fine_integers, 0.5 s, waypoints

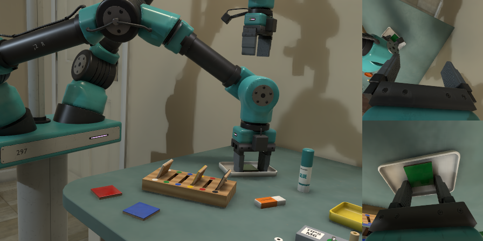R 740 101 16, -1 1 -100, 67 74 0, 53. L 647 280 307, 0 0 -100, 0 100 0, 94. Camera 1065 -679 280, -56 81 -18, 81 58 6
73989,10085,1618,-11297,-29218,-88,5350,64692,28012,30750,7,31410,-11,9400

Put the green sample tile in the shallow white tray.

73976,10075,3630,-11335,-29315,-16,5346,64686,28020,30750,8,31412,-6,9400
